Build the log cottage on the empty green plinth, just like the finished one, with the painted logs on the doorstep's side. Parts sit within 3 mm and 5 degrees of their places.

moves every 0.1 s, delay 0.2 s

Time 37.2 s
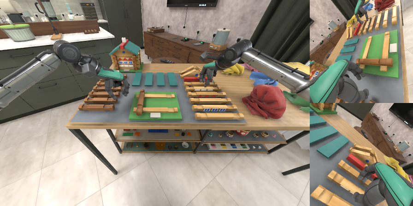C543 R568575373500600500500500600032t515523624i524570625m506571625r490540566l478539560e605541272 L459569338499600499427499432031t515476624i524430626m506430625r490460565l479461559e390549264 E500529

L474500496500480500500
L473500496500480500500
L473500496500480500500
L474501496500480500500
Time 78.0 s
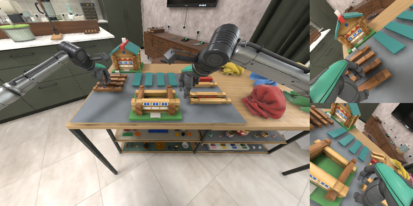C543 R536563336501600500499500600032t515523624i523570625m506571625r490540566l478539559e609537268 L431576372501600499500499400032t514477624i524429625m507430625r490460566l478461559e396545272 E500529

R551509515
R549510517
R543516516
R536520515
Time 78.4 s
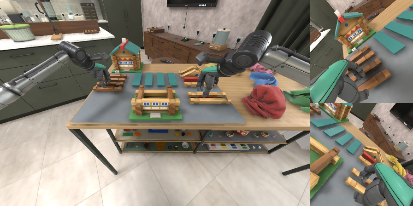C543 R557566342500600499500501600032t515523624i523570625m506571625r490540566l478539559e617538258 L431576372501600499500499400032t514477624i524429625m507430625r490460566l478461559e396545272 E500529

R523521510
R512519505
R504511502
hold
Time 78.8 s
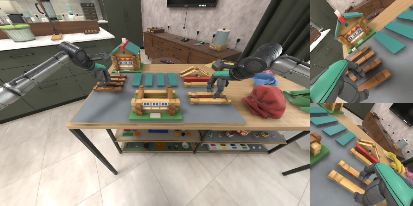C543 R570574347500600499500501600032t515523624i523570625m506571625r490540566l478539559e619540254 L431576372501600499500499400032t514477624i524429625m507430625r490460566l478461559e396545272 E500529

hold
hold
R499507499
R500515500
R500519500
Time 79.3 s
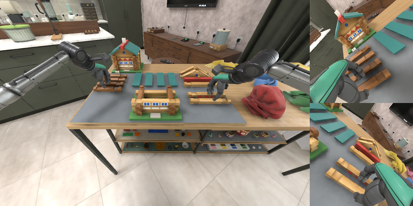C543 R570576347500600500500500600032t515523624i523570625m506571625r490540566l478539559e619540254 L431576372501600499500499400032t514477624i524429625m507430625r490460566l478461559e396545272 E500529

R500516500500501501500
R500509499
hold
hold
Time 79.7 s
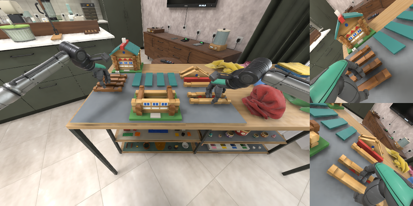C543 R570583347500600500501500600032t515523624i523570625m506571625r490540566l478539559e620542253 L431576372501600499500499400032t514477624i524429625m507430625r490460566l478461559e396545272 E500529

hold
R500500500t500505500i500495500m500496500
hold
R500501500t500505500i500495500m500496500
Rt500505500i500501500m500496500
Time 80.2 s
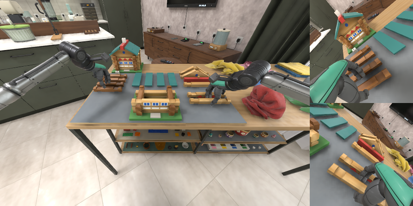C543 R570583347500600500501500600028t515525624i523568625m506569625r490540566l478539559e620542253 L431576372501600499500499400032t514477624i524429625m507430625r490460566l478461559e396545272 E500529

Rm500496500
Rt500501500i500498500m500501500
R500499500t501511497i499492499m500495498r500501499l501501499
R499496500t502522492i499487496m500489495r500500497l501501497
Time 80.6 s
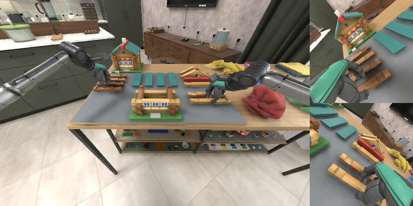C543 R570584347500600500501500600022t515529625i524567625m506566625r490540566l478539559e620542253 L431576372501600499500499400032t514477624i524429625m507430625r490460566l478461559e396545272 E500529

R499488500t502525490i498486496m499487495
R497477500t502522492i499488496m499489496r500500497l501500497
R491465501i498487496m499488496r500500497e496490510
R482458502t502521493m500489496l500500498e493489515
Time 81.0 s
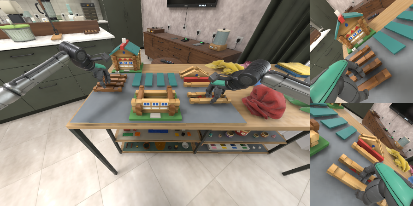C543 R570581347500600500501500600018t515531624i524565625m506565625r490540563l479540556e619541254 L431576372501600499500499400032t514477624i524429625m507430625r490460566l478461559e396545272 E500529

R471459503t502520493i498488496r500500497l500500498e487490523
R461464504t502519494i499489497m500490496l500500498
R453474505500500499500t502518494i499490497m500491496r500501497l500501498
R448481505t502517495m499491497l500501498
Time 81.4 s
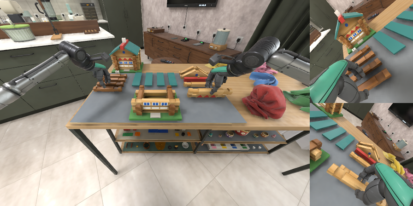C543 R564567348500600500501500600018t515531624i523565625m506565625r490540560l479540554e617538259 L431576372501600499500499400032t514477624i524429625m507430625r490460566l478461559e396545272 E500529

R445489506t502516495i499491497m499492497r500501498
R444494506r500501498l500501499e467495531
R444497505t501515495l500501499e465495529
R444499505i499492498r500501499e462495527
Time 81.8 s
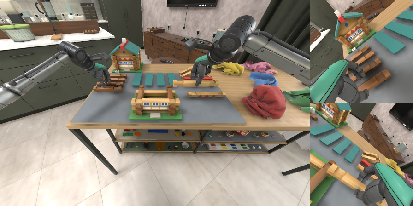C543 R540558350501600500501500600019t515531624i524564625m506565625r490541557l478541552e602536276 L431576372501600499500499400032t514477624i524429625m507430625r490460566l478461559e396545272 E500529

R444500506r500502499e460497525
R445500506t502517495i498491498e458496522
R448505505e460499518
R454508504e465500513
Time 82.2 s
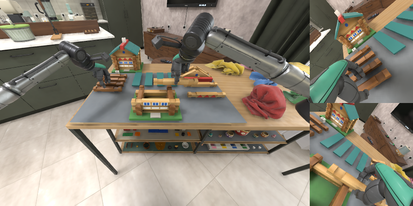C543 R518558353501600500501500600019t515531624i524564625m506565625r490543556l478542551e585534286 L431575372501600499500499400032t514477624i524429625m507430625r490460566l478461559e396545272 E500529

R469514502
R483515501501500501500t502516495
R494511501
R498504500
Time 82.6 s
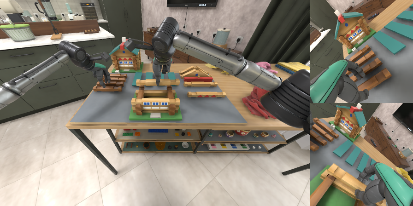C543 R502561354501600500501500600019t515531624i523565626m506565625r490543556l478542551e575534290 L431576372501600499500499400032t514477624i524429625m507430625r490460566l478461559e396545272 E500529

hold
Rt501515495
hold
R501501500i499491497 L500504500
R501505500499499501500 L500511500
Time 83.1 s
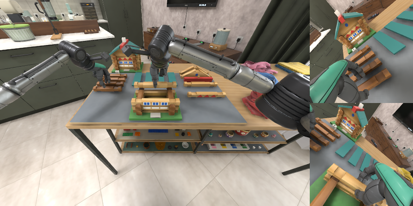C543 R501564354500600500501500600019t515530624i523564626m506565625r490543556l478542551e574535290 L431575372501600499500499400032t514477624i524429625m507430625r490460566l478461559e396545272 E500529

R501508500t501516495 L500517499
R501509500t502517495m500492497 L500518499
R500508499t502518494i499491497 L500513499
R500506499
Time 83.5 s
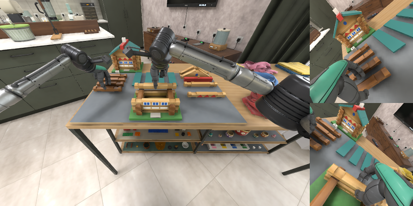C543 R501566354499600499500501600019t515530624i523564625m506564625r490543556l478542551e575537289 L431580372501600499500499400032t514477624i524429625m507430625r490460566l478461559e396547271 E500529

R500503499 L500501500
R500501500 Lm500499500
Rt501519494i499490497m499491496
Lm500498501
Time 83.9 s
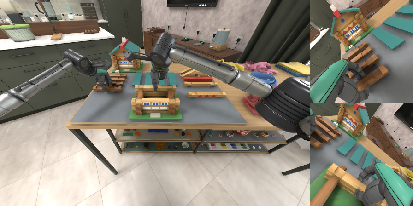C543 R501569354499600499500501600019t515531624i524564625m506564625r490543556l478542551e575538289 L431583372501600499500499400032t514477624i524429625m506431625r490460566l478461559e396548271 E500529

Lm500497501
R500500500t501514496i499492498m500493498 Lt501498500i500503500m500501501
Rt500505499i500497499m500498499 L500501500t501495500i500505500m500504500
R500501500t500499500i500501500m500501500 L500502500i500505500m500505500
R500500500t500499500i500501500m500501500 Lt500496500i500505500m500505500
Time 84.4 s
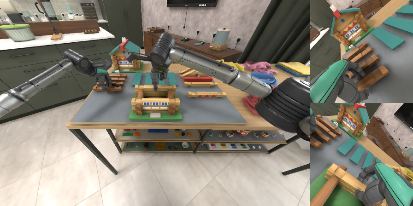C543 R501569354499600499500501600019t515530624i524564625m506565625r490543556l478542551e575538289 L431582372501600500500500400030t515476624i524431625m506431625r490460566l478461559e396548271 E500529

Rt500498500i500502500m500502500 Lt500497500i500504500m500504500
R500498500t500498500i500502500m500502500 Lt499500500i500501500m500501500
R501496500t500496500i500504500m500504500 Lt501488497i499505499m500505498r500500499l501500499
R504488500m500503500r500499502l500499501 L500499500t502477492i498510496m499510495r500500497l501500497
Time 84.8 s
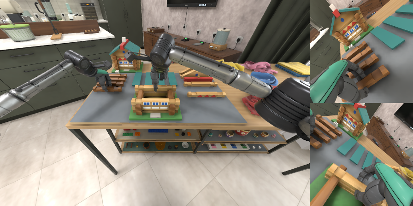C543 R501569354499600499500501600023t515528624i524566626m506566625r490543556l478542551e575538289 L431583372501600499500499400022t515473624i524436626m506436626r490460566l478461559e396548271 E500529

R510480500t500497500r500498504l500499504 L500496500t503474491i498512496m499512495
R526477501l500499503 L503488498500502500500t502477492m499511495r500500497
R542481502r500499506l501499505e530492489 L506480496500505500500i499512496m500512495r500500497l501500498
R553489503r500499505e538496484 L512476493500511500500l501499498
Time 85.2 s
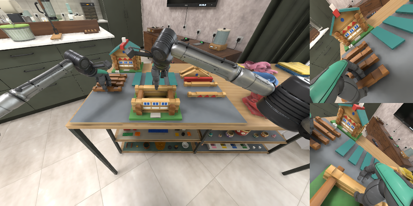C543 R504564354499600499500501600031t515524624i524570626m506570625r490542558l478541553e578536289 L431582372501600499500499400018t515470624i523437625m506437625r490460563l479461557e396547271 E500529

R557497503r500500504l500500503e539501481 L516476490500517500500t502479494i499511497m499511496r500500497l500500498
R558505502l500500502e539506478 L519479488500520500500t502481494i498510497m499510496r500500497l500500498
R559506503r500500502l500500502e537505476 L521482487500520500500t502482494i498509497l500500498
R558508503500500499500e534505475 L523484486500520500500t501483495m500509497r500499497l500499498
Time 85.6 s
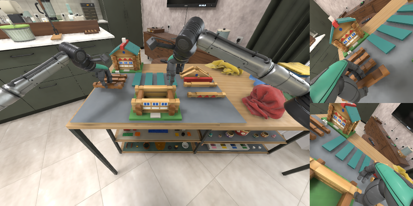C543 R524560356499600500500500600031t515524624i524570626m506570625r490541564l478540557e594536281 L436574369501600499482499402018t515470624i524437625m506437625r490460560l479460554e395545271 E500529

R558508504e530504475 L524485486500521500500t501484496i499508498m500508497
R557511504l501499501e527504475 L524487486500521499500t501485496l500499499
R557513505e524504475 L524488486500520499500m499508497r500499499l500499499
R552518506e520506477 L524490485500520500500t501486496i499507498
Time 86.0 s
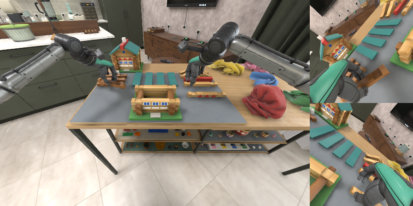C543 R548564357500600500500500600031t515524624i524570626m506570625r490541565l478540559e606537271 L445567364500600499455499411019t515471624i523437625m507437625r490459557l479460552e396544272 E500529

R544521505e515505482 L525489485500520500500m499507497r499498499l500499499
R529523504 L525491485500520500500t501487496
R515520502 L525491485499520500500t501488496i499506498
R505513500 L524491485500520500500m500506498
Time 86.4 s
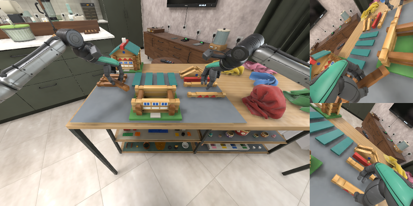C543 R568571359500600499500501600031t515524624i524570626m506570625r490540566l479539560e613539264 L455563358500600500432500427019t515471624i523437625m506437625r490458556l478458551e398544274 E500529

L524491485500520499500t501487496
L524491484500520499500t501484496i499508498m500507497
L525491485499520500500t501482495i499509497m500509496e513495509
L526492485499520500500e514494510
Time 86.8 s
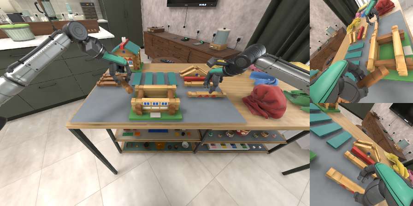C543 R570576360500600500500500600031t515524624i524570626m506570625r490540566l479539560e614540263 L465560352500600500414500449019t515471624i523437625m506437625r490457556l478458551e402543277 E500529

L526492485500520500500t501483495
R500500500500501500500 L526496484500520500500i499508498m499508497
L524498485500520500500
L520506488500518500500t501484495i499507498
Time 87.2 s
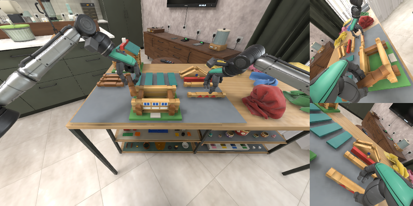C543 R570576360500600499500501600031t515524624i524570626m506570625r490540566l479539560e613540263 L475557346500600500403499475019t515471624i523437625m507437625r490457556l478458551e408542281 E500529

L513511491500515500500
L507510495499509500500t501485496m500507497
Lt501486496
hold
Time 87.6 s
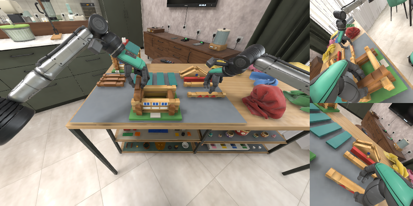C543 R570576360500600500501500600031t515524624i524570626m506570625r490540566l479539560e613540263 L482560341499600500400499498019t515471624i523437625m506437625r490457556l478458551e412544283 E500529

L499499499500500500500m499507497
hold
L500502500
L501506501500500502500
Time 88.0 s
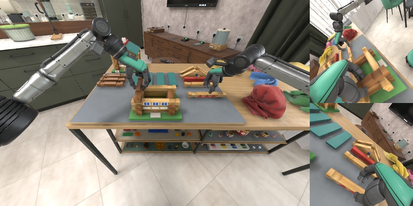C543 R570576360500600500501500600031t515524624i524570626m506570625r490540566l479539560e613540263 L483560341499600499400499500019t515471624i523437625m506437625r490457556l478458551e413544283 E500529

L501509500
L501509500
L500509499
L500507500
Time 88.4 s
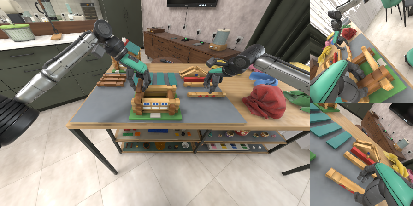C543 R570576360500600500501500600031t515524624i524570626m506570625r490540566l479539560e613540263 L483563341497600499400497500019t515471624i523437625m506437625r490457556l478458551e413545283 E500529

L500504500
hold
hold
L500501499t501492498i500503499m500504499
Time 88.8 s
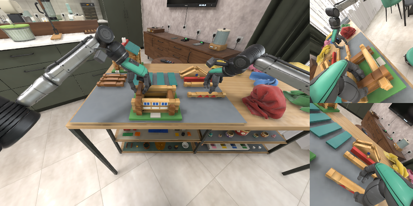C543 R570576360500600500501500600031t515524624i524570626m506570625r490540566l479539560e613540263 L483565341498600499400498500019t515471624i523437625m506437625r490457556l478458551e413546283 E500529

Lt500499500i500500501m500500501
Lt500501500i500499500m500499500
L500500500t500501500i500498500m500498500
L500499500t500502499i500498499m500498499
L500496500t500502500i500497500m500497500
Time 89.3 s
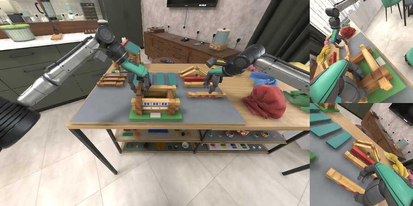C543 R570576360500600500501500600031t515524624i524570626m506570625r490540566l479539560e613540263 L483565341498600499400498500022t515473624i524436626m506436626r490457556l478458551e413546283 E500529

L500487500500498500500t500504500i500495500m500495500r500500503l500501503
L500478501500495500500t500503500r500501504
L495474505500489500500r500502507l501502506
L489478510500483500500l500501503
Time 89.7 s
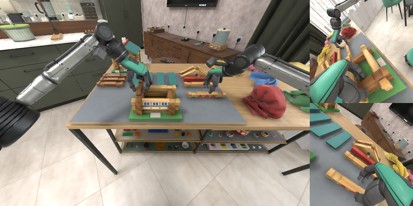C543 R570576360500600500501500600031t515524624i524570626m506570625r490540566l479539560e613540263 L483561341497600499400497497031t515477624i524431625m506431625r490458558l478459553e413544283 E500529

L481488516501480500500r500500503l500500503e487491495
L476499520501480500500r500500502l500500502
L472506522500479500500r500500502
L473508522500479500500
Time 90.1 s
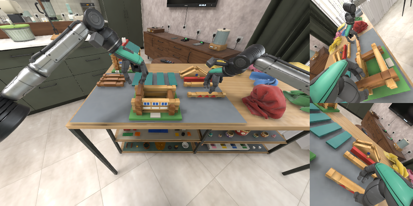C543 R570576360500600500501500600031t515524624i524570626m506570625r490540566l479539560e613540263 L478556346498600499403497475032t515477624i524430625m506430625r490459563l478460557e410541283 E500529

L473508522501480500500r500500502l501500501
L473507522501480500500
L473507522501480500500
L473508522501479500500l500501501
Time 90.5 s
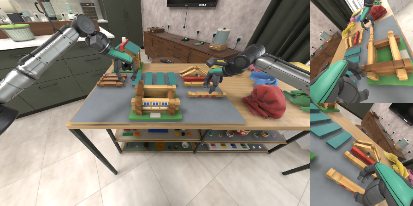C543 R570576360500600500501500600031t515524624i524570626m506570625r490540566l479539560e613540263 L467558355498600498414498449032t515477624i524430625m506430625r490459566l478460558e406541280 E500529

L474508522500479500500
L474508521500480500500
L474507521501480500500
L473508521501480500500
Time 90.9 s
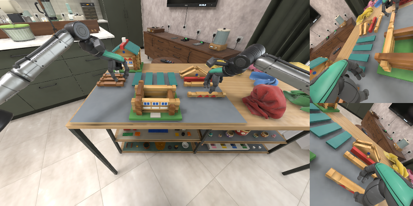C543 R570576360500600500501500600031t515524624i524570626m506570625r490540566l479539560e613540263 L455562365500600498435498424032t515477624i524430625m506430625r490459566l478461560e403541278 E500529

L473507522501480500500e499496500
L473507522501480500500
L473508522501479500500
L475509521500479500500
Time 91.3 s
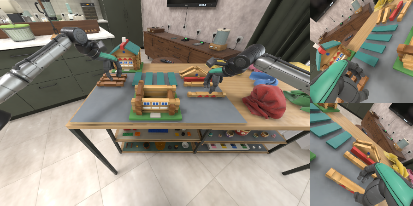C543 R570576360500600500501500600031t515524624i524570626m506570625r490540566l479539560e613540263 L444565374501600499459499409032t515477624i524430625m506430625r490459566l478461560e403540278 E500529

L475512520500479501500
L477515519501480501500
L483519514501483500500
L489519509501486500500
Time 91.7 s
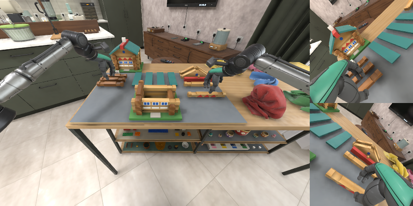C543 R570575360500600500501500600031t515524624i524570626m506570625r490540566l479539560e613540263 L435569382501600499484499401032t515477624i524430625m506430625r490459566l478461560e405540280 E500529

L496512504500492500500
L499504501
hold
hold
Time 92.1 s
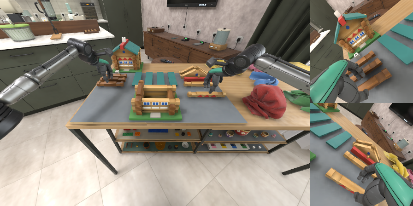C543 R570575360500600500501500600031t515524624i524570626m506570625r490540566l479539560e613540263 L431575385502600499500499400032t515477624i524430625m506430625r490459566l478461560e407542281 E500529

hold
L500508500
L500515500
L500519500
L500515500501500500500
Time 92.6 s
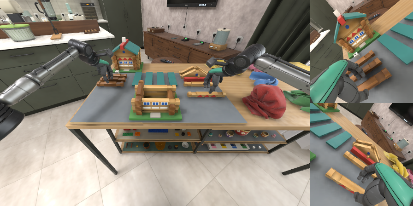C543 R570575360500600500501500600031t515524624i524570626m506570625r490540566l479539560e613540263 L431578385501600499500499400032t515477624i524430625m506430625r490459566l478461560e407543280 E500529

L500509499
hold
hold
hold
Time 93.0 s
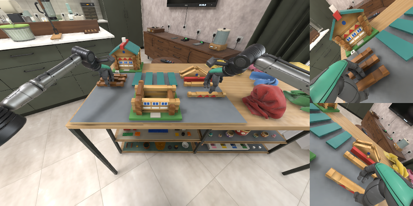C543 R570575360500600500501500600031t515524624i524570626m506570625r490540566l479539560e613540263 L431582385501600500500500400031t515477624i524430625m506431625r490459566l478461560e406545280 E500529

L500502500t500496500i500505500m500504500
R500500500
L500502500i500505500m500504501
L500501500t500497501i500505500m500499500
L500500500t500497501
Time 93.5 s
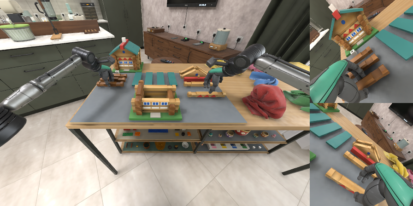C543 R570576360500600500501500600031t515524624i524570626m506570625r490540566l479539560e613540263 L431583385501600500500500400025t515474624i524434625m506434625r490459566l478461560e406545280 E500529

L500499500t500496500i500501500
L500498500t501490497i499505498m500506498r500500499l501500499
L500496500t502480493i498511496m500512496r500500497l501500497
L501486499500502500500t503477491i498514495m500513495
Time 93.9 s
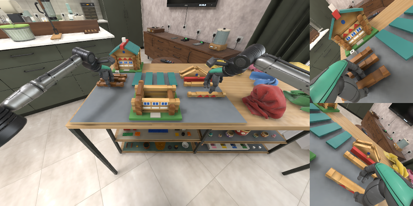C543 R570576360500600500501500600031t515524624i524570626m506570625r490540566l479539560e613540263 L431583385501600500500500400021t514471624i524436626m506434625r490459566l478461559e407545280 E500529

L503475498500505500500t503478492m499511496r500500497
L509463495500511500500t503478492r500500497l501499497e499483502
L517458492500517500500
L525458487500520500500t503479493i498513496r500500497
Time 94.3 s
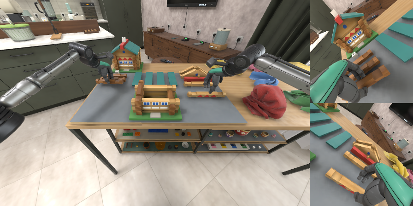C543 R570576360500600500501500600031t515524624i524570626m506570625r490540566l479539560e614540263 L433575384501600499493500400018t515470624i524437625m506436624r490460562l479461556e406542280 E500529

L533465483500521500500t502480494m500510497r500499497l500500498
L538471481500521500500t502481494i498512497m500509497l500500498
L542478479500521500500t502482494i498511497r500499497l500500498
L544484478499521499500t502483495i499510497m500507497l500499498
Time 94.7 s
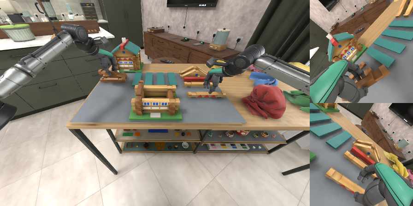C543 R570576360500600500501500600031t515524624i524570626m506570625r490540566l479539560e613540263 L443561379501600500468500405018t515471624i524437625m506437625r490459559l479460553e406538281 E500529

L545488477499521499500t502485496i499509497m500507498r500499498
L545491477500521500500t501486496i499508497m500506498e508499504
L545495477500521500500t501487496r500499499l500499499e509499505
L545497477500521500500t501487497i499507498m500505498
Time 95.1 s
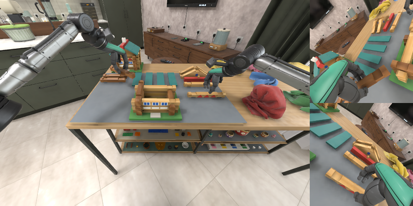C543 R570576360500600500501500600031t515524624i524570626m506570625r490540566l479539560e613540263 L463555369500600500439500421019t515471624i524438625m506437625r490458557l478459551e410538282 E500529

L546498476499521499500t502488497l500499500
L546498476500521499500t502486496
L546499476500521500500
L546500476500520500500
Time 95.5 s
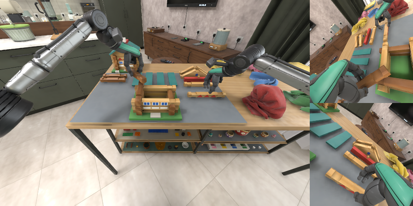C543 R570576360500600500501500600031t515524624i524570626m506570625r490540566l479539560e613540263 L481554360500600500418500442019t515472624i524438625m507437625r490458556l478458551e415538285 E500529

L546500477499520500500t501487497
L546500477499521500500
L546500477500521500500e528497508
L545503477500520499500e527498506
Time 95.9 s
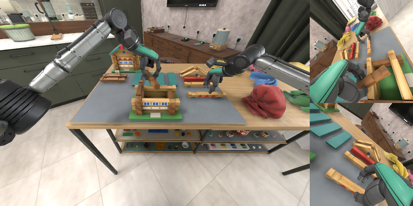C543 R570576360500600500501500600031t515524624i524570626m506570625r490540566l479539560e613540263 L497554352500600499407499464019t515471624i524437626m507437625r490458556l478458551e422539288 E500529

L541508478500519499500t502488497i498507498
L530513484500516500500i498506498
L518516491500512500500t502489497m499505498
L507512496
